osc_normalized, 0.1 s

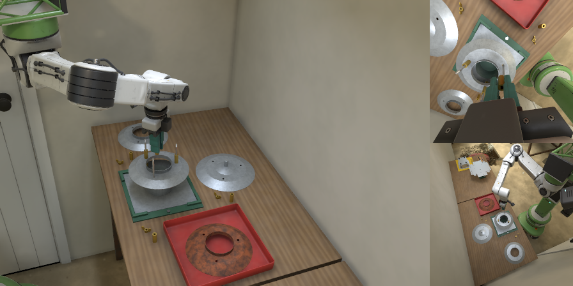R 587 -203 234, 1 0 -100, -87 -49 0, 13. Base. Camera 5 -1142 1044, 54 61 -58, 78 -63 6

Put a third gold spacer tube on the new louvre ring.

[-0.014, 0.016, -0.023, -0.001, -0.004, 0.022, 0.81, 0.000, 0.000, 0.000]
